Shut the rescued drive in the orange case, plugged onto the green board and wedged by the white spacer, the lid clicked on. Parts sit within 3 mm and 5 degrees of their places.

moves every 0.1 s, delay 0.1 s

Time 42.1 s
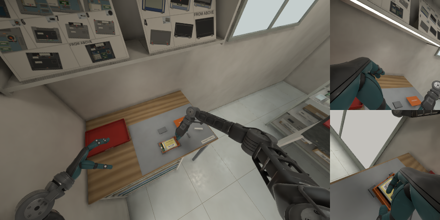C553 R530695335498600500426498432018t517524607i517570607m506544575r490540566e597615293 L437623283576554536536512407096t515512623i521394624m504394625r487393622e448652180

R524502511503537502500i500498500e541488481
R523502511503537502500
R523501510503537501500t500506498i501493498m500500498r500500498
R523502510502537501500t500502499i500498499m500500499r500499500
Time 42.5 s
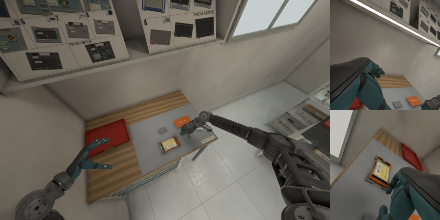C553 R540696340498600505402499482018t517523606i517568608m506544574r490540566e614611285 L437623283576554536536512407096t515512623i521394624m504394625r487393622e447652180

R522502511502536501500t501507498i501494498m500500498r500500498
R520502510503532501500t500499501i499503501m500500501r500500501
R517501508503528501500
R515501507502526501500
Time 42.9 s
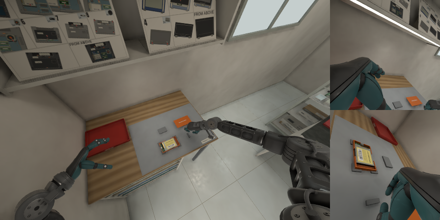C553 R549697345501600510405497531011t517528605i518565607m506544573r490540565e625604279 L437623283576554536536512407096t515512623i521394624m504394625r487393622e447652180

R514502507501525500500e507502489
R513501507501525499500e505515482
R516502508501527499500e503523477
R518501510501530498500e500525477
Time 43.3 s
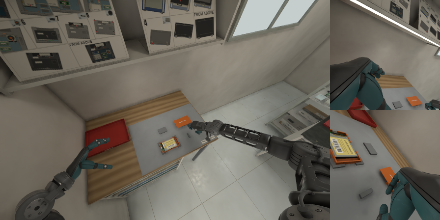C553 R555697347505599510423497564015t517526606i517567607m506544574r490540566e628605275 L437623283576554536536512407096t515512623i521394624m504394625r487393622e448652180

R520501511501531498500e497526479
R519501511502531498500e493526482
R519502510502531498500
R519501511502531498500
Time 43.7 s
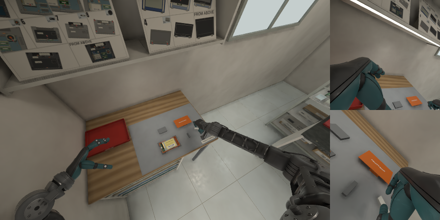C553 R564698352511599509458497591015t517526606i517567607m506544574r490540566e627615266 L437623283576554536536512407096t515512623i521394624m504394625r487393622e447652180

R519502511501531498500
R518501510501530498500
R511501507501521498500
hold
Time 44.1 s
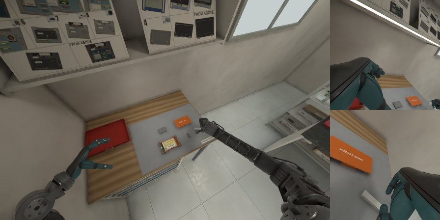C553 R572698356516599505500495600015t517526606i517567607m506544574r490540566e621625262 L437623283576554536536512407096t515512623i521394624m504394625r487393622e448652180

R500500501500502499500
hold
R500501500
R496510501500499500500
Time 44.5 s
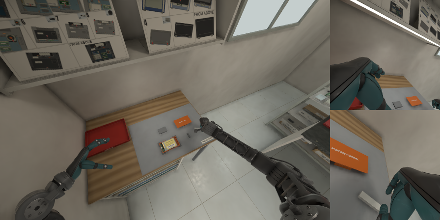C553 R572698356517598504504495600015t517526606i517567607m506544574r490540566e619627262 L437623283576554536536512407096t515512623i521394624m504394625r487393622e448652180

R492522503500498499500
R492524502
R496520501
R500511501
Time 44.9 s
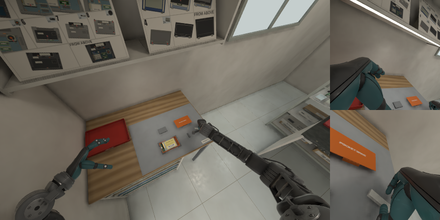C553 R570706357518598504503495600015t517526606i517567607m506544574r490540566e614631262 L437623283576554536536512407096t515512623i521394624m504394625r487393622e448652180

R500504500
hold
Rt500503500i500497500
Rt501505500i501495500
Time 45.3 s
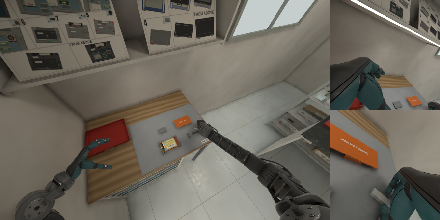C553 R570708357518598505503495600015t517526606i517567607m506544574r490540566e613632262 L437623283576554536536512407096t515512623i521394624m504394625r487393622e448652180

hold
Ri500495500
Rt500502500i500495500
hold
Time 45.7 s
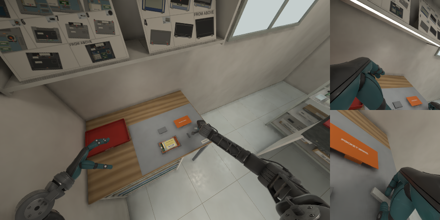C553 R570708357518598505503495600007t518531606i518561608m506544574r490540566e613632262 L437623283576554536536512407096t515512623i521394624m504394625r487393622e448652180

Rt500502500i501495500
Rt500499500i500499500
Rt500502498i500497498m500500498r500500498
Ri500497498m500500497r500500497
Rt501505498i501496498m500500497
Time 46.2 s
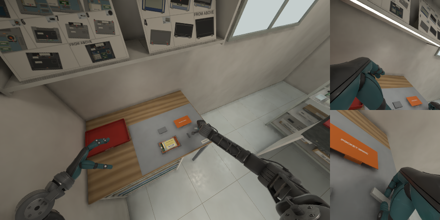C553 R570708357518598505503495600005t518531606i518558608m506544574r490540566e613632262 L437623283576554536536512407096t515512623i521394624m504394625r487393622e448652180

Rm500500497r500500497
Rt500503499m500500497r500500497
Rm500500497
Rm500500497r500500497
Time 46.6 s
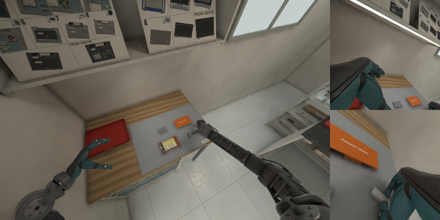C553 R570708357518598505503495600004t518533606i519559608m507544570r490540561e613632262 L437623283576554536536512407096t515512623i521394624m504394625r487393622e447652180

hold
R500498500m500500497r500501498
R500494500
R499485499500497500500
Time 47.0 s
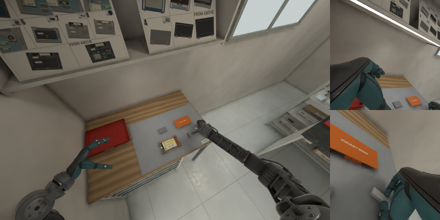C553 R569708357518598504503495600004t518533606i519559608m507544566r490541558e613632262 L437623283576554536536512407096t515512623i521394624m504394625r487393622e448652180

R496476497500494500500m500501499r500501499e516486503
R487479493500484500500
R477489488500473500500
R471497483500466500500
